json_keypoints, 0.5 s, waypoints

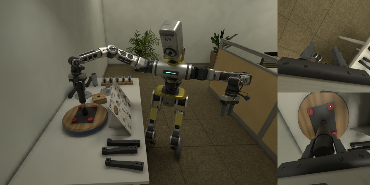R 416 -606 298, 0 0 -100, -38 93 0, 49. L 320 390 254, 29 0 -96, 63 -75 19, 52. Base. Camera 1197 106 839, -82 -27 -51, -32 95 1
{"right": {"points": [416.9, -606.6, 418.4, 429.4, -638.4, 298.3, 403.2, -574.6, 298.5]}, "left": {"points": [285.6, 389.2, 369.1, 342.7, 362.5, 260.9, 297.4, 416.5, 247.4]}, "base": [0.0, 0.0, 0.000]}

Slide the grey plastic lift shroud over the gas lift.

{"right": {"points": [417.0, -606.4, 415.9, 433.8, -648.8, 295.8, 398.9, -563.7, 296.1]}, "left": {"points": [285.6, 389.4, 369.2, 342.6, 362.6, 261.0, 297.4, 416.7, 247.5]}, "base": [-0.1, 0.0, 0.000]}
